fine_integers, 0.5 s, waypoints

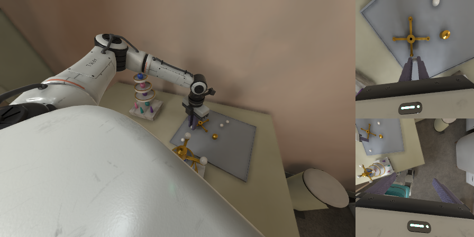R 325 -181 475, 0 0 -100, 0 -100 0, 128. L 462 276 50, 0 -1 -100, -13 -99 1, 17. Base. Head 45 49. Camera 126 55 563, 47 46 -75, 70 -71 0
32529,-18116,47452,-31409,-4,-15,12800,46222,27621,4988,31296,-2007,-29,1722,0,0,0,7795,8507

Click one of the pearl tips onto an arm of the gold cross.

32529,-18137,47384,-31405,0,13,12800,47299,28479,5007,31334,-2059,2,0,6,2,-3,7791,8506
